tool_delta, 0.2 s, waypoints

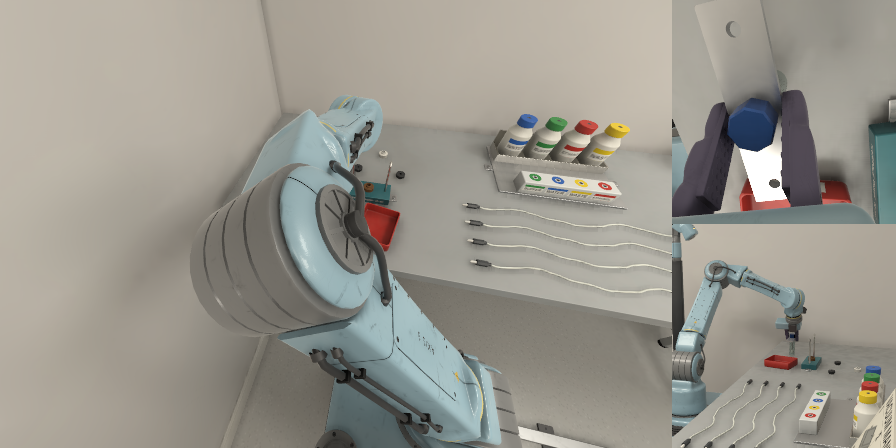R -41 408 412, -38 92 8, 20 0 98, 29. Camera 489, 0 79 61, 100 0 0

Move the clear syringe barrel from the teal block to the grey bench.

R498499506500500499471
